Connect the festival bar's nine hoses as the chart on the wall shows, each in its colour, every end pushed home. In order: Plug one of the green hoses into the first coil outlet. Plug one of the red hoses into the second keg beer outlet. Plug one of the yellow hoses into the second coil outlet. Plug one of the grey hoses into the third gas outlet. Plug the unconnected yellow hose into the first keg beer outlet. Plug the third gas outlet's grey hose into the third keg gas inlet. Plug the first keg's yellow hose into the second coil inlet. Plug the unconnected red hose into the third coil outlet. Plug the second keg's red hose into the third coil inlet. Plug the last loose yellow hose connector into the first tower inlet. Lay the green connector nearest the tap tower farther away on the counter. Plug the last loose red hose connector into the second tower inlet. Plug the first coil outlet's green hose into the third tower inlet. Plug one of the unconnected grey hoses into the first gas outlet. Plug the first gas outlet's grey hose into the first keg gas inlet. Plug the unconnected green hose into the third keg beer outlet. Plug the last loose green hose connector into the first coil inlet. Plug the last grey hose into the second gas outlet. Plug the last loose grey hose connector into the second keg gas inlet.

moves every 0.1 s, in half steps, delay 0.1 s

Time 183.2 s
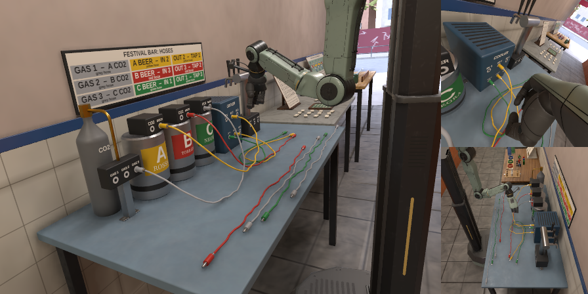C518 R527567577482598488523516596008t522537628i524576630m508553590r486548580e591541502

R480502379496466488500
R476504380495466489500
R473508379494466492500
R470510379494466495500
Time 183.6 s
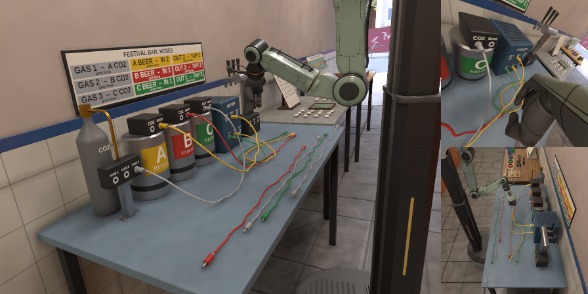C518 R523568551495599484500516599008t522537628i524576630m508553590r486548580e601541495

R467510378490466497500
R464512381490466500500
R462514382490466503500
R462514382489466505500
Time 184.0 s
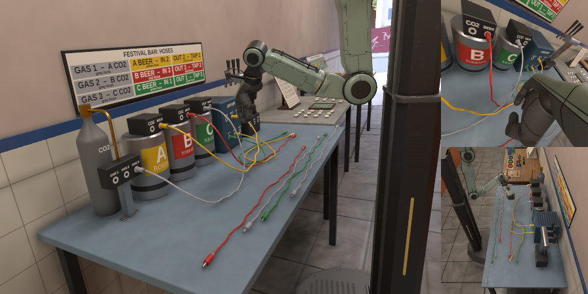C518 R517570524501598480476519595008t522537628i524576630m508553590r486548580e606541497

R462514382489468508500
R461514380488468511500
R461514380490468514500
R461514380492468516500
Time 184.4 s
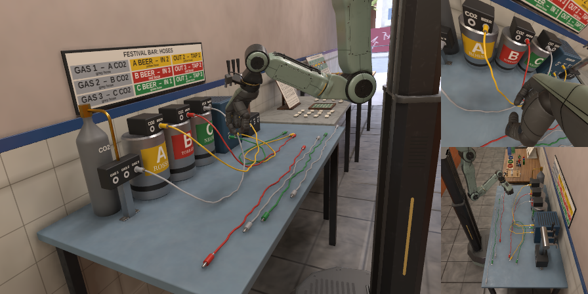C518 R508573498500597475453522585008t522537628i524576630m508553590r486548580e606541500

R461514380490468517500
R461514380491470519500
R463514379492472520500
R466514380492472520500
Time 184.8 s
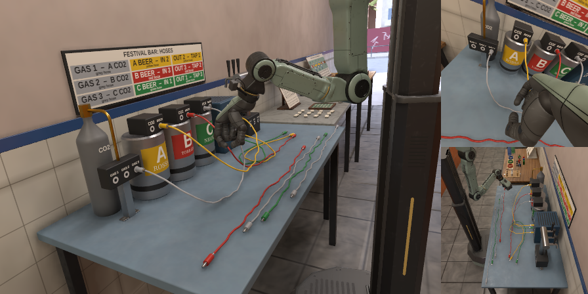C518 R500576472495595471432518571008t522537628i524576630m508553590r486548580e603541502

R466514380493472522500
R466516377495472523500
R469520377495474523500
R472522378495478521500
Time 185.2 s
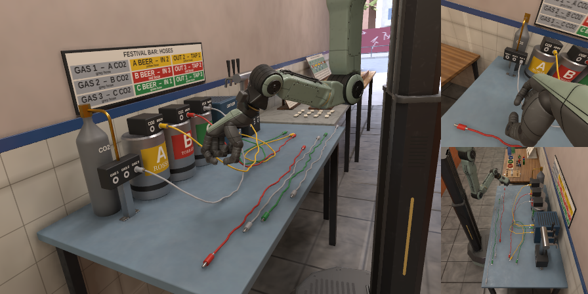C518 R493579446486593466417508555008t522537628i524576630m508553590r486548580e598541501

R477524391496484518500
R479526409497492512500
R485526434496496508500
R489524457496498505500
